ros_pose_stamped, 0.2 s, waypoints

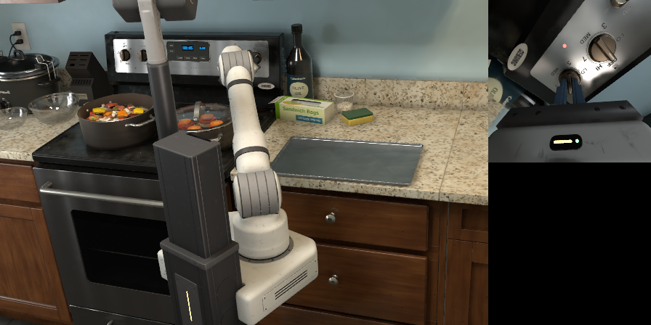R 704 610 204, 91 38 -18, -18 74 65, 10. Base. Camera -996 -1084 923, 62 66 -43, 69 -71 -10
pose: {position: {x: 0.7036, y: 0.6099, z: 0.2042}, orientation: {x: 0.127, y: 0.757, z: 0.340, w: 0.543}}
gripper: {position: 0.0098}
base: {forward: 0.0000, left: 0.0000, turn_left: 0.000}

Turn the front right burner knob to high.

pose: {position: {x: 0.7041, y: 0.6114, z: 0.2040}, orientation: {x: 0.148, y: 0.754, z: 0.358, w: 0.530}}
gripper: {position: 0.0278}
